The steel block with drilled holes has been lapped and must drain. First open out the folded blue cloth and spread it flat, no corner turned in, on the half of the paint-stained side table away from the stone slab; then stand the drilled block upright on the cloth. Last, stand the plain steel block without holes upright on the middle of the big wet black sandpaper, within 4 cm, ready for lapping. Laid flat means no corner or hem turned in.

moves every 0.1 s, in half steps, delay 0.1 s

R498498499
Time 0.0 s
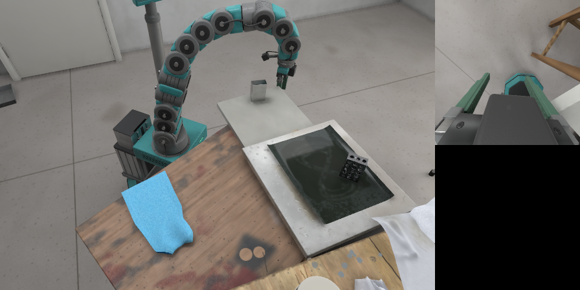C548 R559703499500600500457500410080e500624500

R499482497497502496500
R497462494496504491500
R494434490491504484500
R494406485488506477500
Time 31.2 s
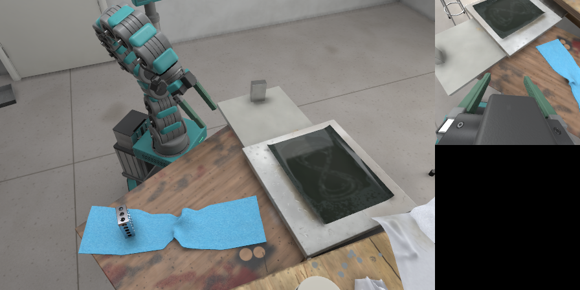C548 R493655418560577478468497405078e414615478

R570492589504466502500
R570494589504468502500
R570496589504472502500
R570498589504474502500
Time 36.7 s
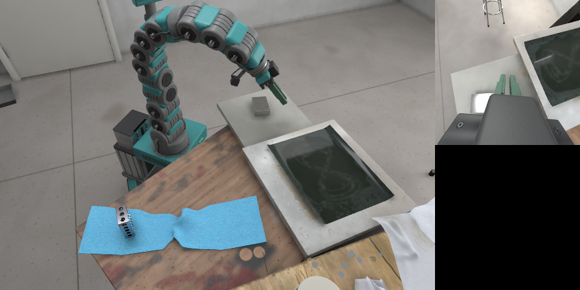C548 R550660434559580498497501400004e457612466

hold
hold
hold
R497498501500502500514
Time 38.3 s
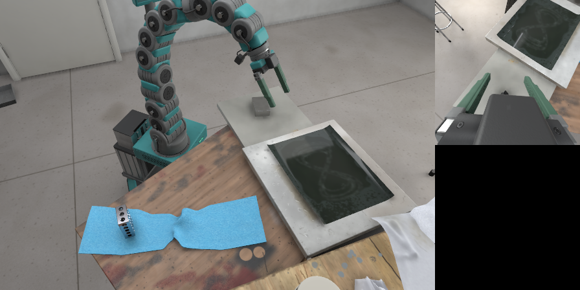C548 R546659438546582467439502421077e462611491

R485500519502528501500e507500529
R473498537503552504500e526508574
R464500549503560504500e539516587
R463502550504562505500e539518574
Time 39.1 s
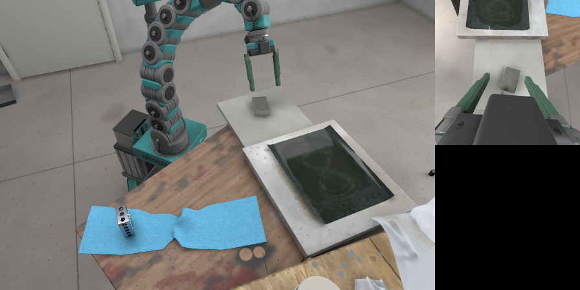C548 R534659455511585448402501480080e473616514

R489502512504518502500
R496500503
hold
hold
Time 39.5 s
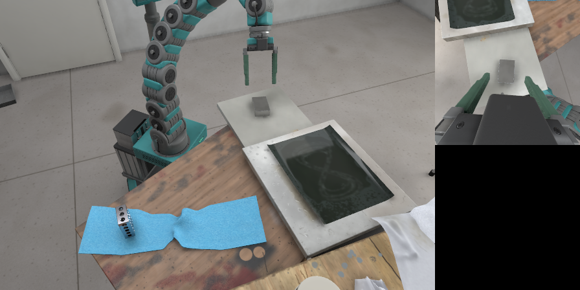C548 R532659458504585448400500492080e475616514

hold
hold
R496500498
hold
hold
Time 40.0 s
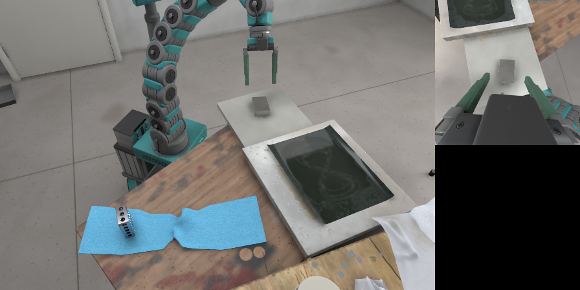C548 R532659458504586448400500492080e475616514

hold
hold
Re497496494
hold
Re494494490
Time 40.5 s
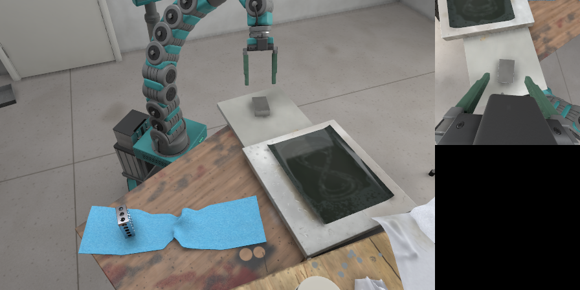C548 R532660458504586449400500492080e474616513

R499502497
R499518493
R501532487
R500544484
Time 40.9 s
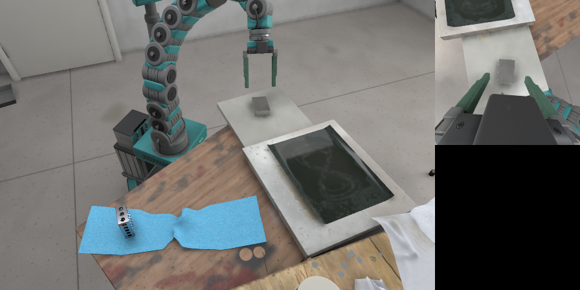C548 R532664457504586448400500492080e474616512

R499548481e495510497
R501544482501498498500e492506489
R500544484e495506488
R501538487e499506493
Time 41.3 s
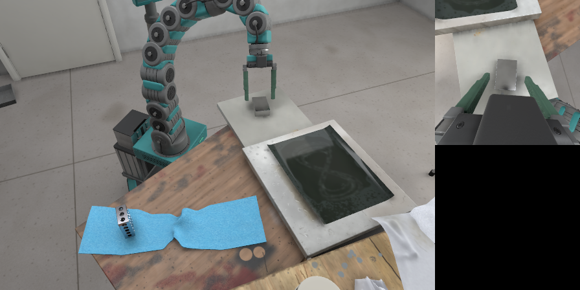C548 R532674453505586449400500491080e473618511

R500534488e502508496
R499516493e501504498
hold
R498498499500500500500
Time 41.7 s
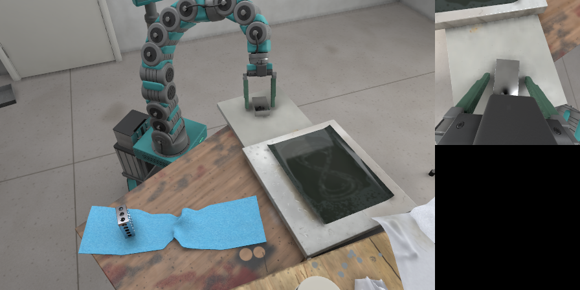C548 R532679451505586449400500491080e473619510

R498500499500500500460
R498500499500500500460
R498498499500500500460
R498498499500500500460
R498500499500500500460
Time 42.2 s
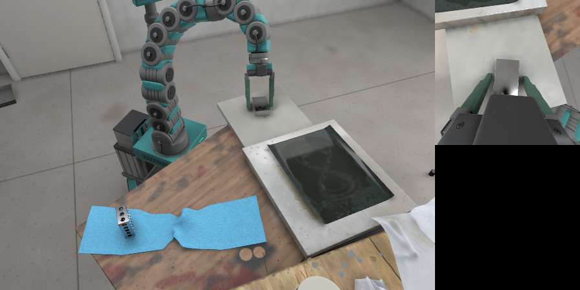C548 R532679451505586449400500491064e473619510

R500500500500500500460
R498500499500500500460
R498500499500500500490
R498500499500500500490
R498500499500500500490
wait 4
R498482499
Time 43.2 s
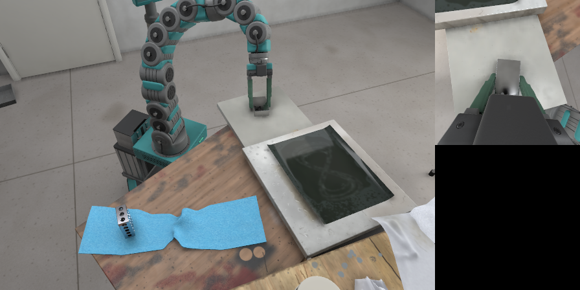C548 R532679451505586449400500491051e473619510

R498462499
R499442497
R499430497
R501434494497502496500
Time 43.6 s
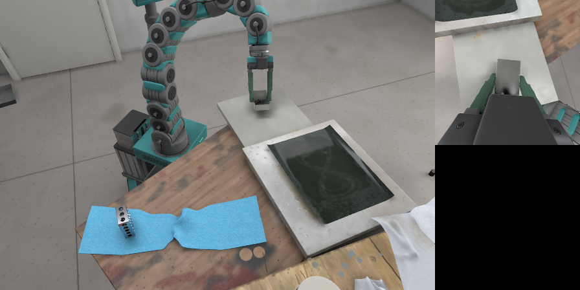C548 R532668452504586449400500491051e473616508

R507442488499506490500
R515458472498516478500
R524470456497526469500
R526480448497530464500
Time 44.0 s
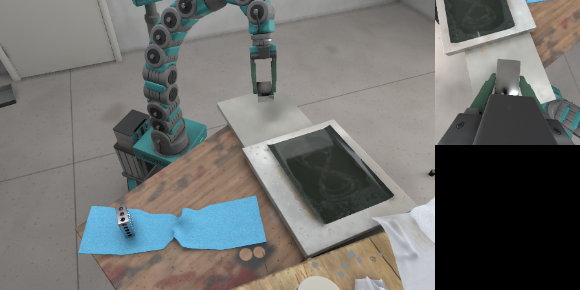C548 R536660446511585448401514503051e474614504

R525482446497532460500
R527482446498532458500
R526482448502532460500
R526484448504530459500
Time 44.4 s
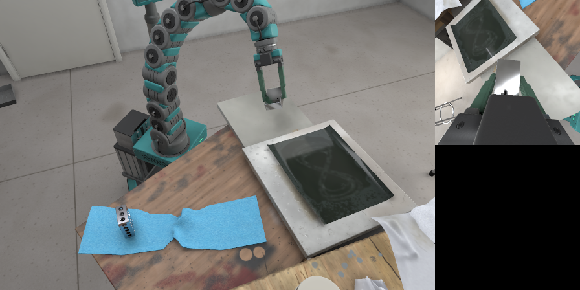C548 R542658435521581445411539524051e474614501

R526490448508528456500
R525492450509528455500
R528492449511528456500
R525492450512528458500
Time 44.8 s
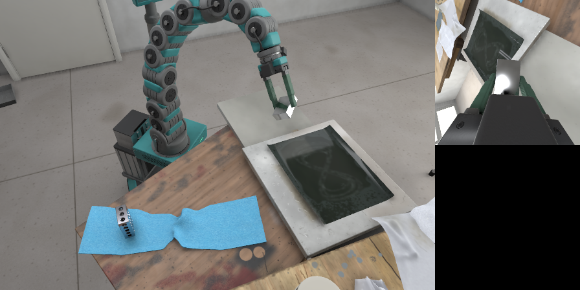C548 R549657424534576445436562545051e474614495

R525492450514526458500
R527490451517524457500
R524492452520522459500
R524492452523522458500
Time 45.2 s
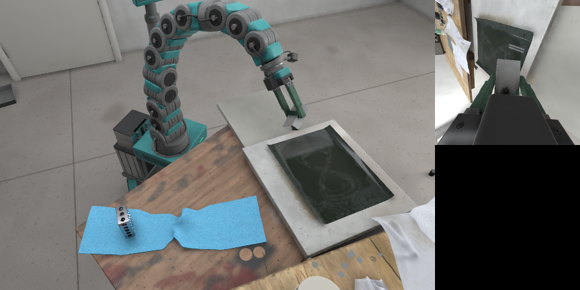C548 R556657411548570448471569566051e474615485

R523492451525522459500
R523492451525520459500
R524492452527520460500
R523494454530518462500
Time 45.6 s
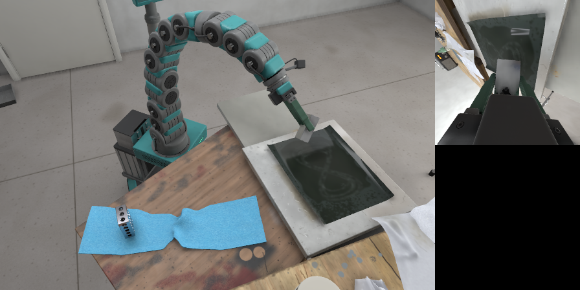C548 R562657402559565452499560580051e473615476

R523496454531516465500
R522496453535516465500
R523498454537516466500
R523500454537514466500
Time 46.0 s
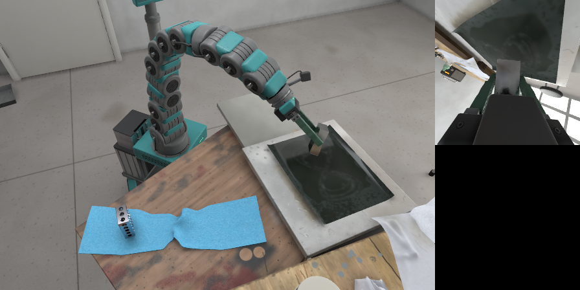C548 R567657391570560461522533592051e473617461

R522502455536514467500
R517504466528512474500
R511508476520508481500
R505514487511504488500
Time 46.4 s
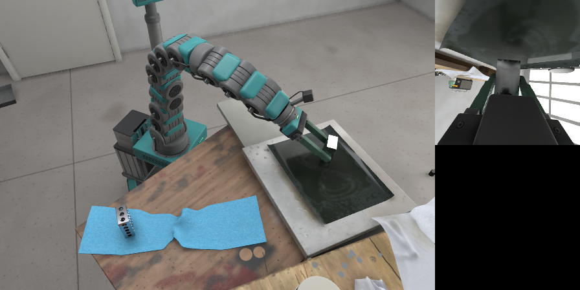C548 R572660382578554469535504594051e473621447

R500522496503502495500
R498514504
R498500504
hold
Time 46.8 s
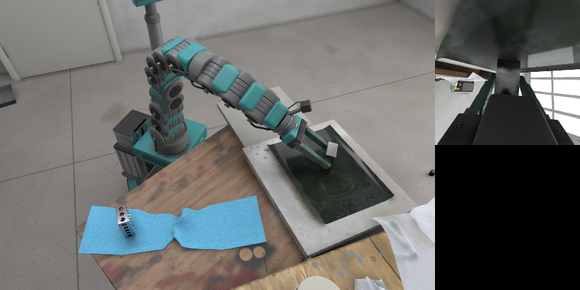C548 R573664381580552469536500593051e472623444

hold
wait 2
R499492502
R498492504
R496492503499500497500
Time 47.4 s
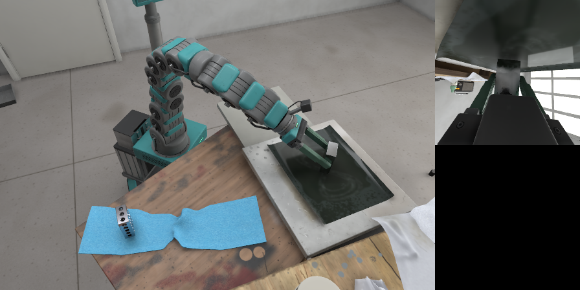C548 R573664381580552469536500593051e472623444

R497494501
hold
hold
R497496501
R497500501
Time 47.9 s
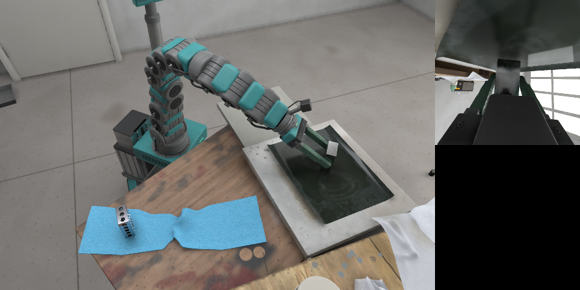C548 R573664381580552469536500593051e471624444

R497504501
R497506501
R498504504
R498504504
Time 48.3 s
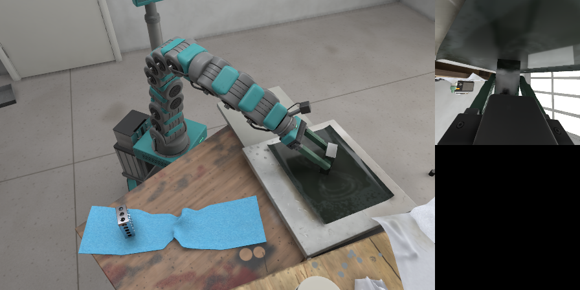C548 R573666381580551469536500593051e471624444

R499508502
R499496502500500500500
hold
hold
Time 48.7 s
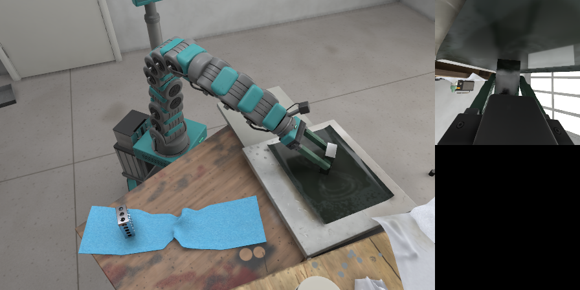C548 R573666381580551469536500593051e471624444

hold
R497496501
hold
R497498501500500500529
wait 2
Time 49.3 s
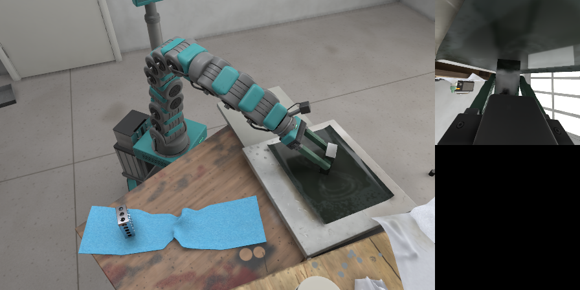C548 R573666382580551469536500593050e471624444

R498498499500500500500
hold
hold
R499498502
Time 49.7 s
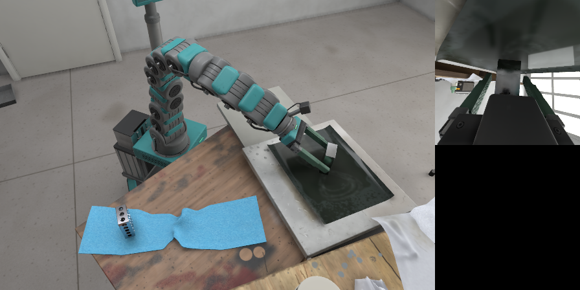C548 R573666381580551469536500593079e472624444

hold
R496494503
R491482504
R480466507
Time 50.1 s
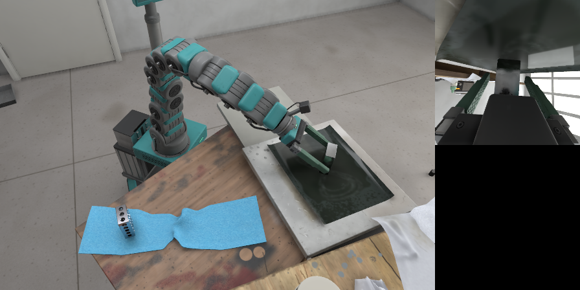C548 R573665382580552469536500593080e471624444

R472448510
R465434513
R464432515
R467436514
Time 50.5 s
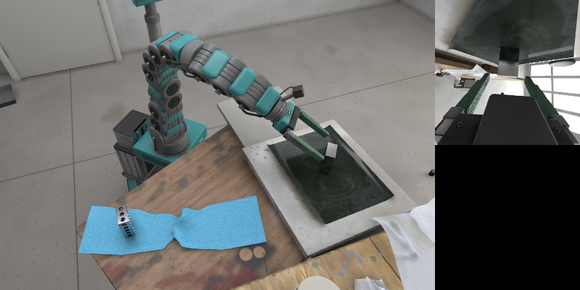C548 R565651385580551468537500593080e466618449

R472450510
R480462507
R489482503
hold
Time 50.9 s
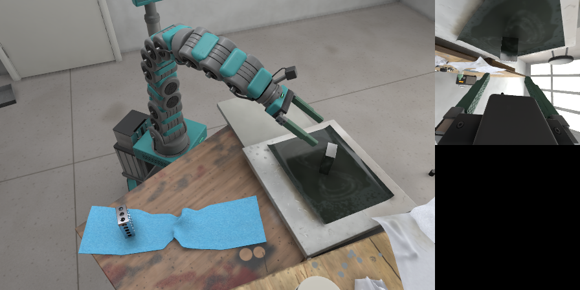C548 R561643386580551469537500593080e463616452

R498500499
hold
R499498502
hold
hold
R499500502
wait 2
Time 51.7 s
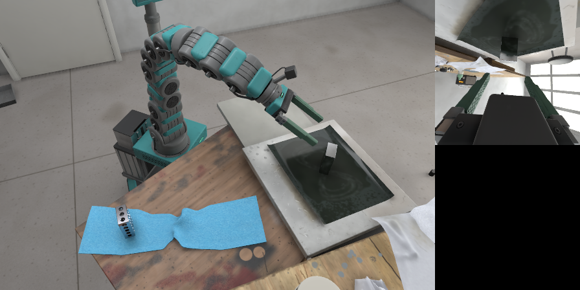C548 R561643386580551469536500593080e463616452

R498498499
hold
hold
hold
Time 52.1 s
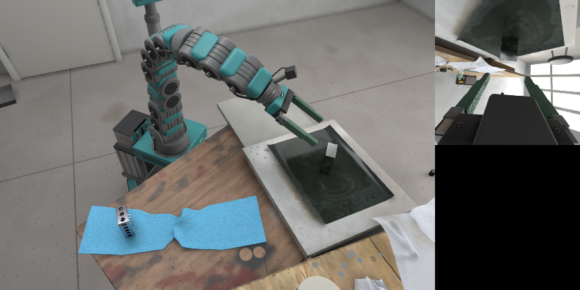C548 R561643386580551469536500593080e463616451

hold
hold
hold
hold
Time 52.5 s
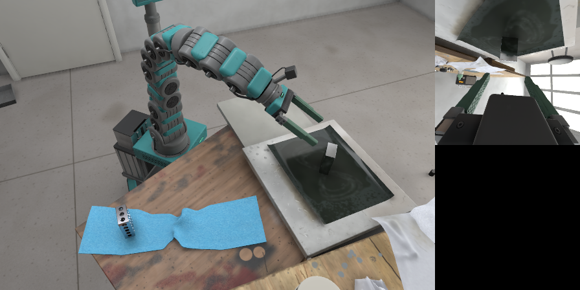C548 R561643386580551469536500593080e463616451

hold
hold
hold
hold
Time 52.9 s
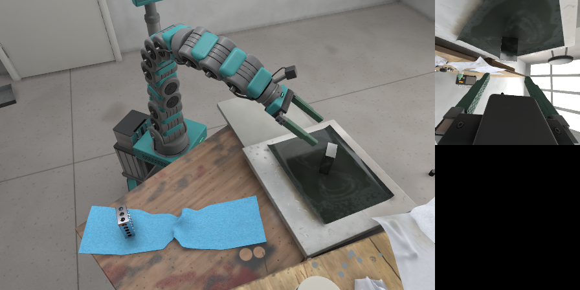C548 R561643386580551469536500593080e463616451

done
